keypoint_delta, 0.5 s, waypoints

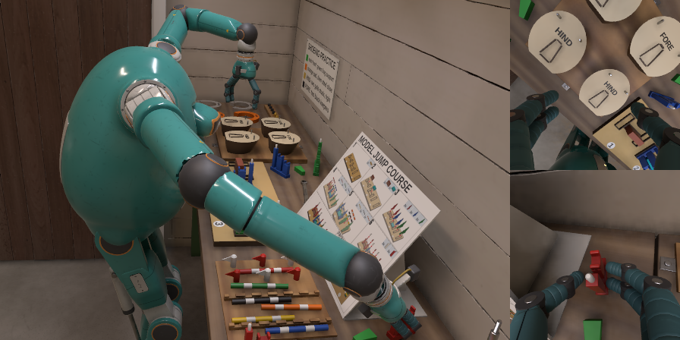R 344 632 724, 56 72 42, 46 15 -87, 28, tips 0 -23 146, 12 22 147, -12 22 147. L -1 496 1624, 1 100 0, 81 -1 -59, 94, tips 0 56 146, 12 -55 147, -12 -55 147. Base. Camera 685, 4 42 90, 100 -9 0

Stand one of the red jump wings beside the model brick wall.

R501500498504501491495498508t500505500i500494500m500494500 L500500500504500497496500503t500500500i500500500m500500500 B500500500
